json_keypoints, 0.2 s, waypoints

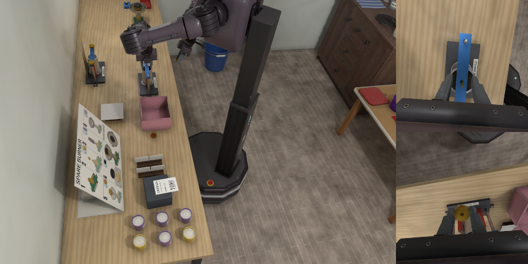R 331 -34 963, 31 24 -92, -56 83 2, 28. L 464 90 939, 13 -16 -98, -77 -63 0, 36. Base. Camera -377 1257 2105, 24 -59 -77, -88 -47 9
{"right": {"points": [293.4, -62.3, 1073.6, 344.1, -54.0, 962.5, 317.0, -14.0, 963.6]}, "left": {"points": [448.2, 109.9, 1056.0, 442.4, 72.7, 938.7, 485.4, 108.1, 938.6]}, "base": [0.0, 0.0, 0.000]}

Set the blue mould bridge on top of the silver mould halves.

{"right": {"points": [293.5, -62.4, 1073.7, 341.5, -50.0, 962.8, 319.9, -18.2, 963.6]}, "left": {"points": [448.2, 109.7, 1058.5, 442.3, 72.7, 941.2, 485.3, 108.0, 941.1]}}
